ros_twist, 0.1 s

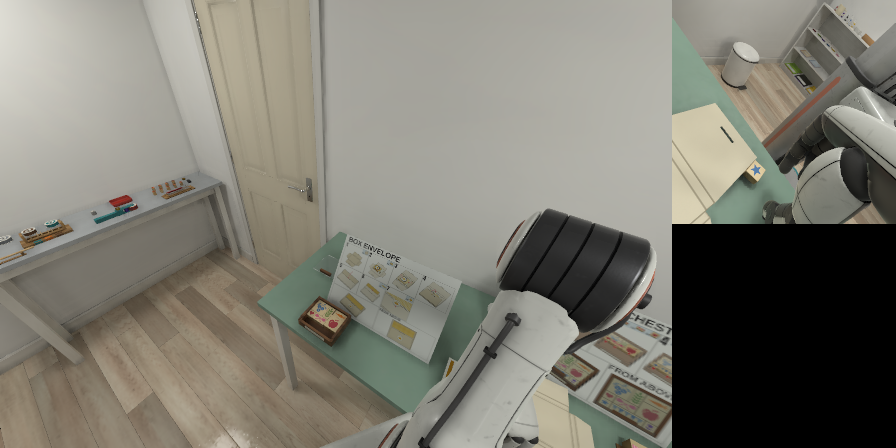R 108 -317 71, 0 2 -100, -88 48 1, 24, tips 22 35 176, 21 99 178, 9 62 105, -14 57 94, -30 55 85. Base. Camera 24 129 845, 78 -24 -57, -29 -96 0

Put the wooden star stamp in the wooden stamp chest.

twist: {linear: {x: -0.081, y: -0.020, z: -0.014}, angular: {x: 0.00, y: -0.04, z: -0.55}}
gripper: {position: 0.024}
thumb: {thumb_x: 0.000, thumb_y: 0.000, thumb_z: 0.000}
index: {index_x: 0.000, index_y: 0.000, index_z: 0.000}
middle: {middle_x: 0.000, middle_y: 0.000, middle_z: 0.000}
ring: {ring_x: 0.000, ring_y: 0.000, ring_z: 0.000}
little: {little_x: 0.000, little_y: 0.000, little_z: 0.000}
cmd_vel: {linear: {x: 0.000, y: 0.000}, angular: {z: 0.00}}
